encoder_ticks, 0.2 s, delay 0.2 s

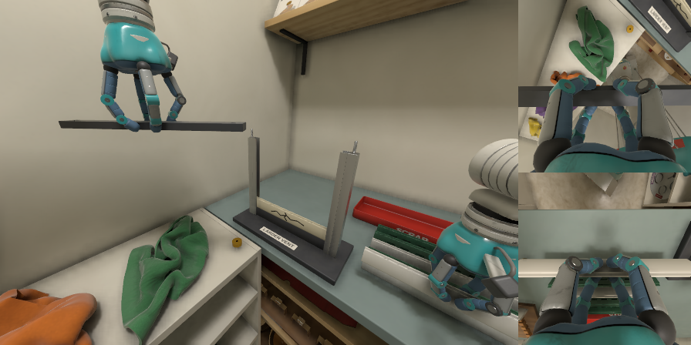R joints 79 81 -120 129 64 -46 80, 291 -366 79, 0 1 -100, 99 -16 0, 11, tips 0 -12 122, 13 0 122, 0 12 123, -12 0 123. L joints 94 37 -70 82 -82 95 1, 495 94 337, 1 -1 -100, 44 -90 1, 36, tips 0 25 122, 25 0 122, 0 -25 122, -24 0 122. Torso joints 511. Base. Head -12 21. Camera 168 -19 364, 91 -19 -36, -20 -98 0
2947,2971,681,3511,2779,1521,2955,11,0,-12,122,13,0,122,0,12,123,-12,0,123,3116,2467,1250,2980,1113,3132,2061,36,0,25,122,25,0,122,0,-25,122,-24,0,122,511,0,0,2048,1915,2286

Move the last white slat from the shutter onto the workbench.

2912,2928,664,3474,2726,1556,2996,0,0,4,112,-12,0,104,0,-13,104,16,0,103,3117,2466,1251,2980,1114,3133,2061,22,0,4,112,-1,8,108,-4,-1,109,6,8,105,511,0,0,2048,1915,2286
